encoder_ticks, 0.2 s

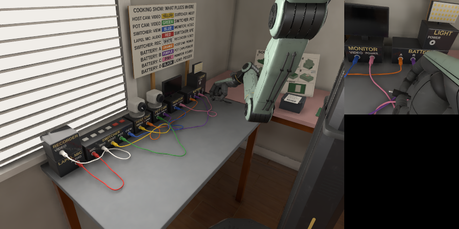R joints 68 19 89 41 -91 -23, 431 -413 78, 20 42 -89, 88 -47 -2, 0, tips 22 42 129, 24 67 131, 8 54 75, -14 52 67. Torso joints 665. Base. Camera 24 727 635, 46 -75 -48, -85 -53 1
2820,2260,3065,2515,1013,1789,0,22,42,129,24,67,131,8,54,75,-14,52,67,665,0,0,2048

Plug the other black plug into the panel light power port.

2806,2262,3099,2438,1078,1947,0,26,65,116,29,45,116,8,54,75,-14,52,67,665,0,0,2048
